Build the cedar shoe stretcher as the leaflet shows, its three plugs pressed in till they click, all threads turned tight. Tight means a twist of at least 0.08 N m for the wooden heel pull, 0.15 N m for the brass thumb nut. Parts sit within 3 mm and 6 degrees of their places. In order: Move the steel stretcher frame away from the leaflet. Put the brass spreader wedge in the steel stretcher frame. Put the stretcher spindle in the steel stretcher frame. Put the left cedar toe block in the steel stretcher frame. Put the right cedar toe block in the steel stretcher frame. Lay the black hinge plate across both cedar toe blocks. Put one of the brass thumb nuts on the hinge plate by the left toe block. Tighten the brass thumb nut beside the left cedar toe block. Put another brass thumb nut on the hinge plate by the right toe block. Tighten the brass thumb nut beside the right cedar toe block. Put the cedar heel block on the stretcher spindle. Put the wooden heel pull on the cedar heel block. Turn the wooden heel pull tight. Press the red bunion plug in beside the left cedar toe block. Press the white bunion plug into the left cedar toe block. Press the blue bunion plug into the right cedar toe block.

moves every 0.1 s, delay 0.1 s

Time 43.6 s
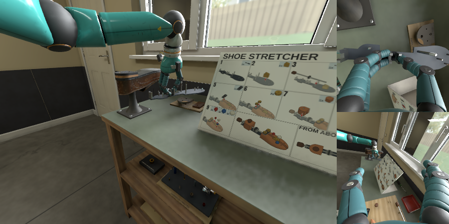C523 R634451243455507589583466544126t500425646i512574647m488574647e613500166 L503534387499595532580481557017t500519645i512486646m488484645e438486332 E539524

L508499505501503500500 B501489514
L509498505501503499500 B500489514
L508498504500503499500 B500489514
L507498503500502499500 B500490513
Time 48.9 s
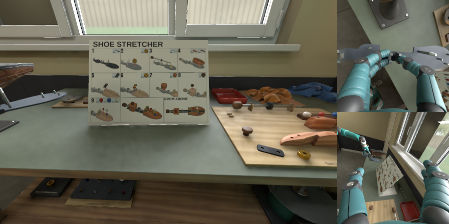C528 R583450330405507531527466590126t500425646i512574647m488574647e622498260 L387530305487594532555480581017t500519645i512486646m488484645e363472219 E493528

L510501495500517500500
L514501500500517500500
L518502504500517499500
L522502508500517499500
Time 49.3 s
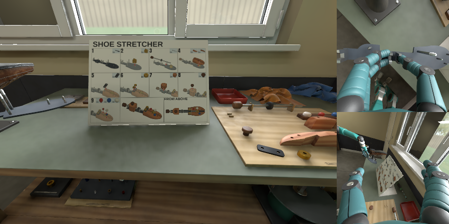C528 R583450330405507531527466590126t500425646i512574647m488574647e622498260 L393532305495594534574481564017t500519645i512486646m488484645e363472218 E493528

L526503510500517499500
L529503512501516499500
L533504513501516499500
L535504514501515499500
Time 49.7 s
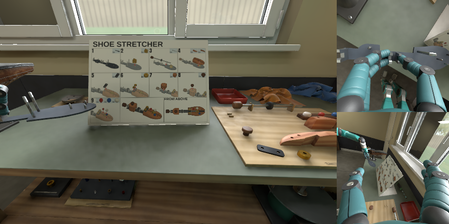C528 R583450330405507531527466590126t500425646i512574647m488574647e622498260 L406534310504594534588481543017t500519645i512486646m488484645e365479226 E493528

L539505514500514499500
L542506513500513499500
L545506510501511499500
L546506507501509499500
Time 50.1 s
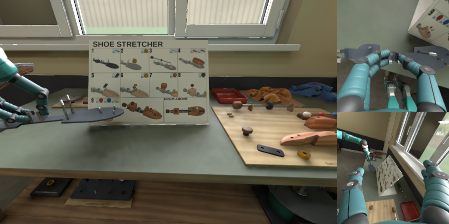C528 R583450330405507531527466590126t500425646i512574647m488574647e622498260 L424537316511594532595481525017t500519645i512486646m488484645e372486238 E493528

L547506505500508499500
L548507504500507499500
L549508503501506499500
L548508501501505499500
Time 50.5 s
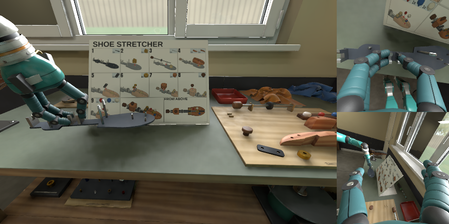C528 R583450330405507531527466590126t500425646i512574647m488574647e622498260 L445540318514594531597481515017t500519645i512486646m488484645e382493249 E493528

L548509500500504499500
L548510499500504499500
L547510499500504499500
L546509498500504499500
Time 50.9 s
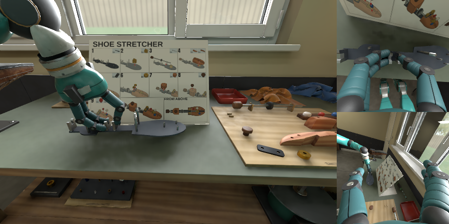C528 R583450330405507531527466590126t500425646i512574647m488574647e622498260 L466545318516594530598481509017t500519645i512486646m488484645e395499259 E493528

L540508498500503499500
L531506498501503499500
L521503499
L515501499500502498500
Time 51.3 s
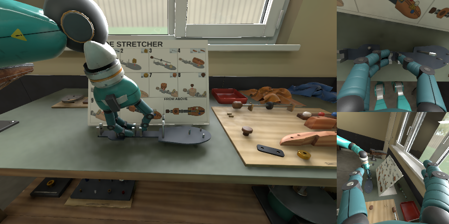C528 R583450330405507531527466590126t500425646i512574647m488574647e622498260 L480548317517594530598481504017t500519645i512486646m488484645e405502265 E493528

L507499499
Lt500468482i500521491
hold
hold
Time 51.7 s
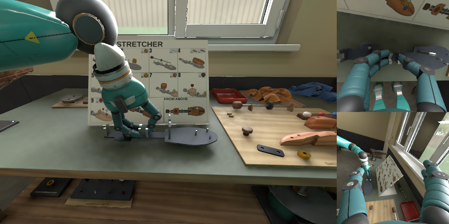C528 R583450330405507531527466590126t500425646i512574647m488574647e622498260 L482549317518594529598480504017t500519645i512486646m488484645e406502265 E493528

hold
hold
hold
L501501499
L502504499500500500500
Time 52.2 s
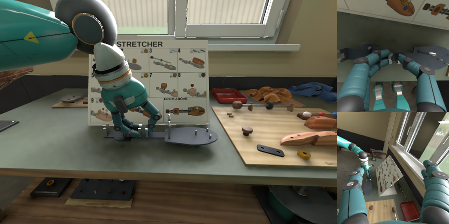C528 R583450330405507531527466590126t500425646i512574647m488574647e622498260 L482549317518594529598480504017t500519645i512486646m488484645e406502265 E493528

L503506498
L504507498
L504508498
L503507498
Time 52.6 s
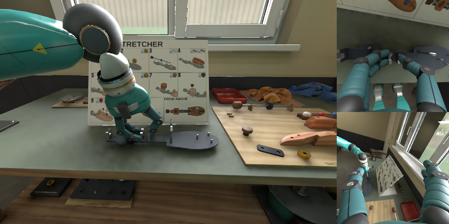C528 R583450330405507531527466590126t500425646i512574647m488574647e622498260 L484553316517594529598481504017t500519645i512486646m488484645e407504265 E493528

L501505499
L500504500
L500503500
L500503499
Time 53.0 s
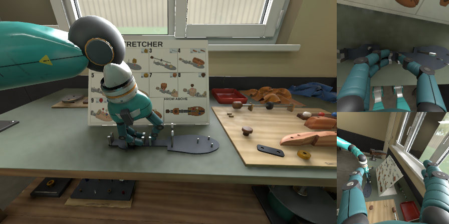C528 R583450330405507531527466590126t500425646i512574647m488574647e622498260 L484555316517594529598481504017t500519645i512486646m488484645e408505264 E493528

L500502499
L500501499
hold
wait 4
L500502500
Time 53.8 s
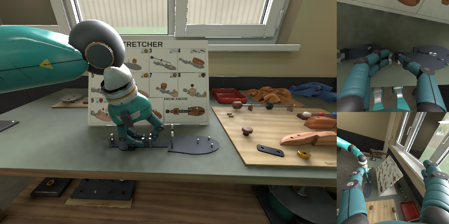C528 R583450330405507531527466590126t500425646i512574647m488574647e622498260 L484556316518594529598481504017t500519645i512486646m488484645e408506264 E493528

L500504500500501501500t500475488i500517494m500519492
Lt500491497i500506498m500507498
L500502500t500501500i500499500m500499500
Lt500502500i500498500m500498500
Lt500503500i500497500m500497500
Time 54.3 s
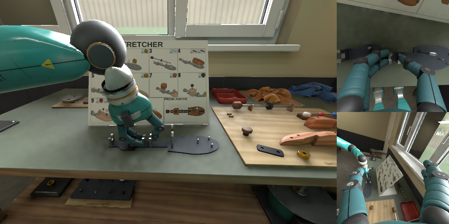C528 R583450330405507531527466590126t500425646i512574647m488574647e622498260 L484556316517594529598481503021t500521645i512484647m488483645e408506265 E493528

L499499499t500503500i500496500m500496501
L499495498t500504500i500492500m500494501
L498490497t500510500i500488500m500488501
L497486496t500508500m500490501
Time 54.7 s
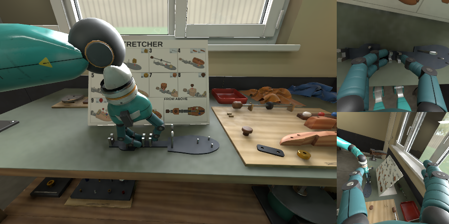C528 R583450330405507531527466590126t500425646i512574647m488574647e622498260 L484555315517594529598481503030t500526645i512478647m488479646e407505264 E493528

L495479495t500504500
L493472495
L491470495m500499500
L488470495500499500500t500504500i500495500m500495500
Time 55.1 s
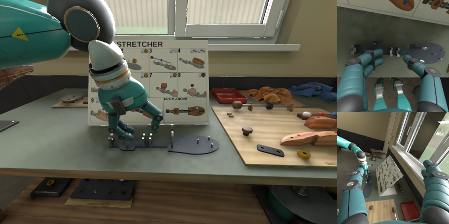C528 R583450330405507531527466590126t500425646i512574647m488574647e622498260 L481544313517594529598481503044t500532645i512470647m488470647e403500265 E493528

L481471496501498501500t500512500i500487500m500487500
L473472497502497502500t500512500
L465475498504495503500
L460478499505494504500e474487485
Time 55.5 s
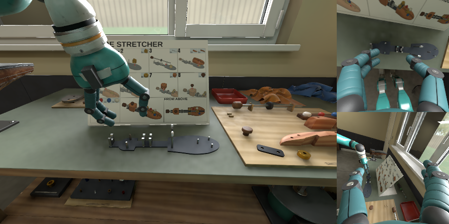C528 R583450330405507531527466590126t500425646i512574647m488574647e622498260 L471532311514593533598483506065t500542646i512460647m488459647e395493262 E493528

L457479500505494504500e474487483
L457479500505494504500i500499500
L457479500505494505500
L457479500505494505500
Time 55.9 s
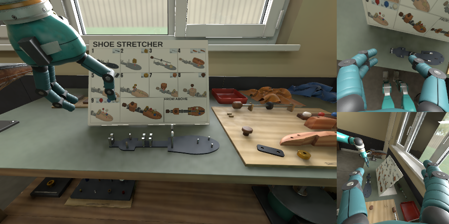C528 R583450330405507531527466590126t500425646i512574647m488574647e622498260 L453523311505591541598488514069t500544645i512458647m488458647e383486254 E493528

L457480500505494504500
L457480500505494504500
L457479500505494504500
L457479500505494505500
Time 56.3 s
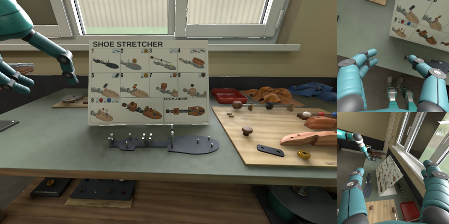C528 R583450330405507531527466590126t500425646i512574647m488574647e622498260 L433514312495588548597493522069t500544645i512457647m488458647e373478243 E493528

L457480499505494505500
L457479500505493504500
L457479500505493504500
L459480500506494504500
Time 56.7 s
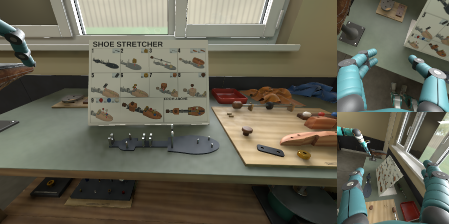C528 R583450330405507531527466590126t500425646i512574647m488574647e622498260 L414504311485583554595497531069t500544645i512457647m488457647e366469231 E493528

L466484500505496504500
L476489500503497503500
L488494500
L497498500
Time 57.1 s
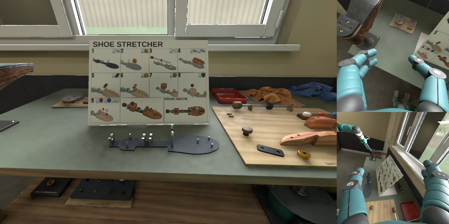C528 R583450330405507531527466590126t500425646i512574647m488574647e622498260 L401498312478579557593500537069t500544645i512457647m488457647e364464223 E493528

hold
hold
R499500499495501498500
R498500498489503495500
